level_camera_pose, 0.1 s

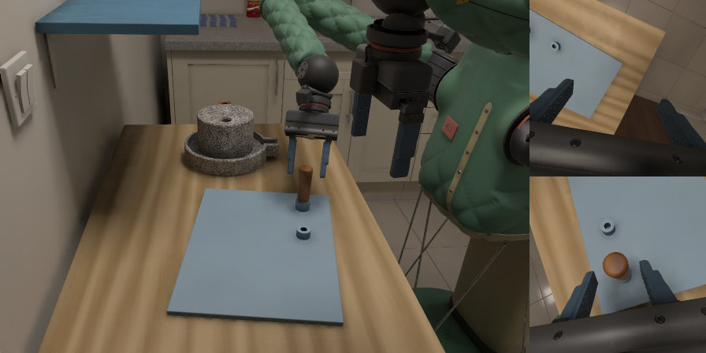R 104 475 871, -10 79 -61, -99 0 17, 56. L 158 268 564, 0 100 0, 24 0 -97, 110. Camera 571, 2 49 87, 100 -3 0
R526619468490579439401500517056 L540567391500600500524500403110

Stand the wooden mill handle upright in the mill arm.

R525625463489579439401500517056
